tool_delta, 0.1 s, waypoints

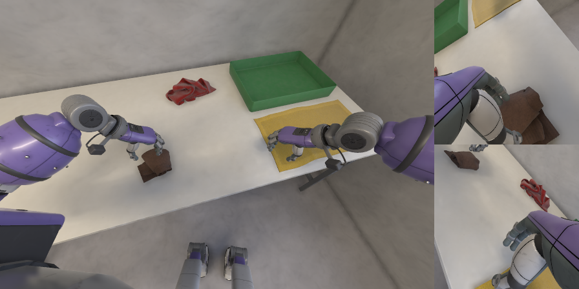R 217 464 256, 0 100 0, -76 0 64, 51, tips 15 14 124, 21 80 125, 4 80 125, -12 80 121. L -242 469 253, -22 97 -12, -85 -25 -46, 56, tips 15 -11 124, 21 -82 126, 4 -83 125, -13 -83 121. Base. Head 5 58. Camera 566, 0 85 53, 100 0 0

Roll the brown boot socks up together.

R500500501500500501499t500500500i500500500m500501500r500500500 L508452498476499502501t500500500i500499500m500500499r500500500 B500500500 E505498
